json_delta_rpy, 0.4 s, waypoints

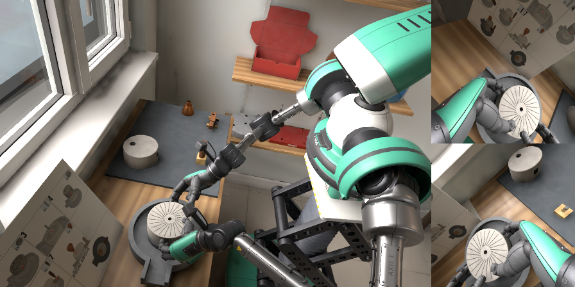R 482 114 106, 33 76 -55, 53 -64 -56, 70, tips 15 6 124, 24 91 125, 6 91 125, -10 40 66, -22 39 60. L 484 211 109, 28 -77 -57, -57 -62 55, 67, tips 15 -6 124, 24 -88 125, 6 -88 125, -10 -40 66, -21 -39 59. Base. Camera 454 682 849, -6 -76 -64, -99 -5 14

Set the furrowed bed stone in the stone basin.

{"right": {"position": {"x": -12.0, "y": 12.3, "z": 0.3}, "rotation": {"roll": 1.1, "pitch": 0.0, "yaw": -14.8}, "grip": 0.53, "thumb": {"thumb_x": 0.0, "thumb_y": 0.1, "thumb_z": 0.0}, "index": {"index_x": -0.1, "index_y": -9.0, "index_z": 0.7}, "middle": {"middle_x": -0.2, "middle_y": -8.7, "middle_z": 0.0}, "ring": {"ring_x": -0.2, "ring_y": -0.1, "ring_z": -0.2}, "little": {"little_x": 0.4, "little_y": -0.9, "little_z": -0.5}}, "left": {"position": {"x": 14.2, "y": 2.7, "z": -2.1}, "rotation": {"roll": -0.2, "pitch": -0.3, "yaw": -15.4}, "grip": 0.56, "index": {"index_x": -0.2, "index_y": 2.4, "index_z": 0.2}, "middle": {"middle_x": 1.0, "middle_y": 2.6, "middle_z": 1.0}, "ring": {"ring_x": -0.1, "ring_y": -0.2, "ring_z": 0.6}, "little": {"little_x": -0.1, "little_y": -0.3, "little_z": 0.8}}, "base": {"forward": 0.0, "left": 0.1, "turn_left": 0.0}}
